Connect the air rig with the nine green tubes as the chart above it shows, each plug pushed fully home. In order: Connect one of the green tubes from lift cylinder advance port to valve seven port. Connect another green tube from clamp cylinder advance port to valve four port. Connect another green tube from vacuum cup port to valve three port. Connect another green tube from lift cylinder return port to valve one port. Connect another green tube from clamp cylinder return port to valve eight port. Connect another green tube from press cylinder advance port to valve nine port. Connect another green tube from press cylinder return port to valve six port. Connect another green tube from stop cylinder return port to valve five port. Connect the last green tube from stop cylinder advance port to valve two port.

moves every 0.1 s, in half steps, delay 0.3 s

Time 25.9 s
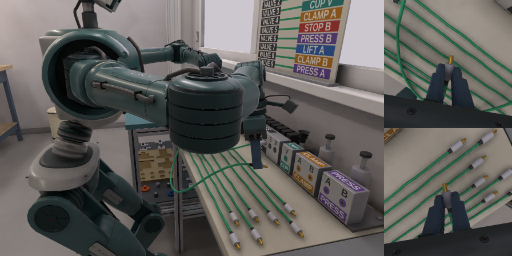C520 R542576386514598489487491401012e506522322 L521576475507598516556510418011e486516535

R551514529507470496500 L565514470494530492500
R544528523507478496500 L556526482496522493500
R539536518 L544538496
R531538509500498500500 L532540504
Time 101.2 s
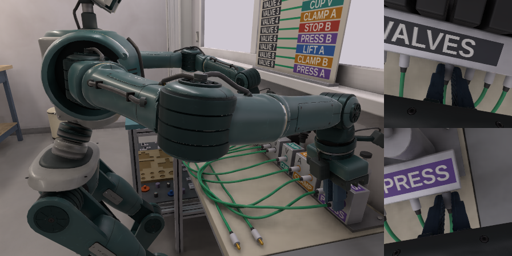C520 R578586362520598504523500403012e504523320 L556586451520598505523500403012e500522507

R508500502 L510500502
R502500500 L504500501
R500500500 L502500500
R498500500 L500500500
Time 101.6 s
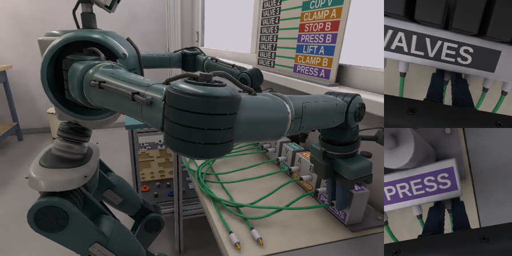C520 R579586363519598504523499403012e505524322 L558586451519598505523501403012e500522506

L500500500
hold
hold
R498500500500500500510 L500500500500500500510
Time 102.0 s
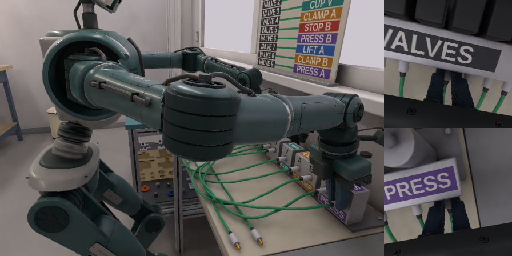C520 R579586363521598504523499403012e505524321 L558586451520598505523500403012e500522507

R498500500500500500508 L500500500500500500508
hold
hold
R498492500 L496490499
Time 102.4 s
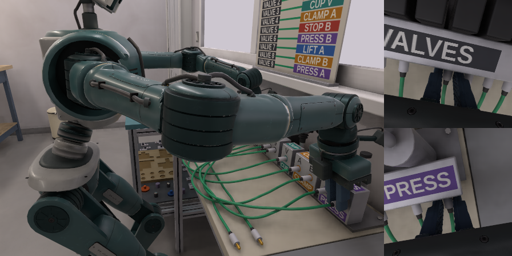C520 R579586363521598504523499403020e504524320 L558586451520598505523500403021e500522507

R492474498 L490472498
R486464497500506500500e497494495 L480456497500492500500e498468508
R481464493500518500500e489486487 L468452496500480500500
R479470493500528500500 L457458506500470500500
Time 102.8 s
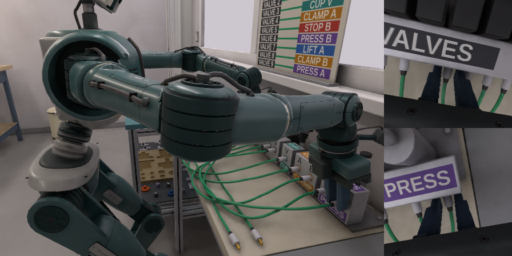C520 R578585362521598504523499403020e504523320 L557585451520598505523500403020e500521507

R479474493502532500500 L451472525500466500500
R477480492502534500500 L447484543500464500500
R473488492500534500500 L446494553500462502500
R467492490500534500500 L447498559500462502500e474490556
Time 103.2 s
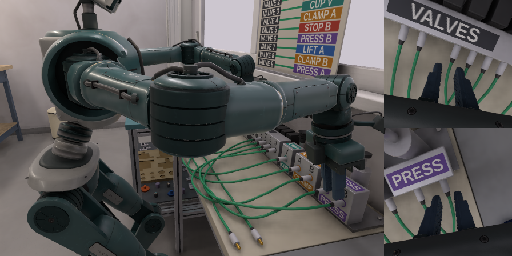C520 R574577361521598501508500400020e501521318 L549575452520598508539500408020e499515510

R464496489500536500500 L446500561500464502500e470488559
R462502489500536502500 L444502561500464502500
R462506489500536502500 L444502561500462500500
R464506489500534500500 L446500561500464500500
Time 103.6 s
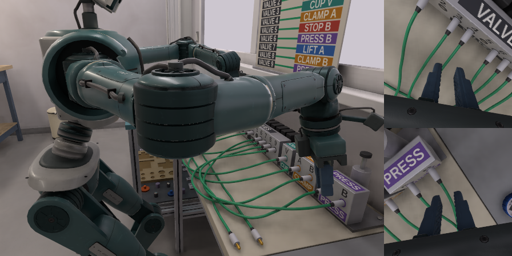C520 R568575359521598496482500402020e498520315 L538574464517598513563500423020e494513522

R465506490500534500500 L446500561500464502500
R465508490502536500500 L445500559500462502500
R465510490502536500500 L445502559501462502500
R464512487500534500500 L446502561502464500500e452494544
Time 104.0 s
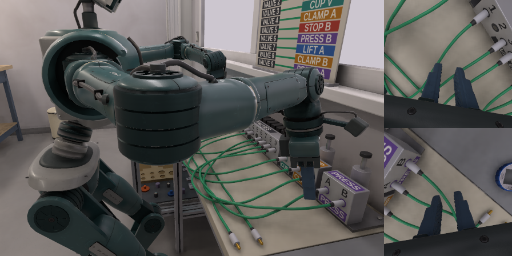C520 R559576357519598490456500410020e494520312 L525574478512598517582499443020e486512535

R464512489500534500500 L447502559500464500500
R464514489500536500500 L445504557500464502500
R464514489500536502500 L447510557500464502500
R463516491501534502500 L450518556500462500500
